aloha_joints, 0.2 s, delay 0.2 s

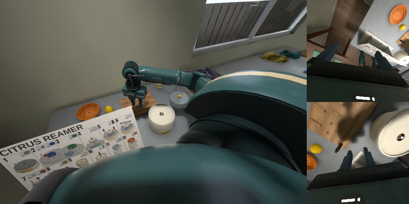R joints 51 49 -54 109 -112 102 108, 426 -237 948, -2 0 -100, -85 -53 2, 34. L joints 114 45 -86 72 -79 115 -149, 505 314 1252, 0 0 -100, 0 -100 0, 110. Torso joints 456. Base. Head -42 48. Camera 88 -53 1382, 50 -45 -74, -67 -74 0
[1.996, 0.782, -1.502, 1.261, -1.381, 2.010, -2.609, 1.00, 0.889, 0.850, -0.950, 1.904, -1.949, 1.786, 1.892, 0.31, 0.456, 0.000, 0.000, 0.000, -0.734, 0.838]

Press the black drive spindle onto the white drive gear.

[1.996, 0.783, -1.502, 1.261, -1.380, 2.010, -2.609, 1.00, 0.966, 0.634, -1.012, 1.624, -2.040, 1.737, 1.810, 0.31, 0.456, 0.000, 0.000, 0.000, -0.733, 0.838]
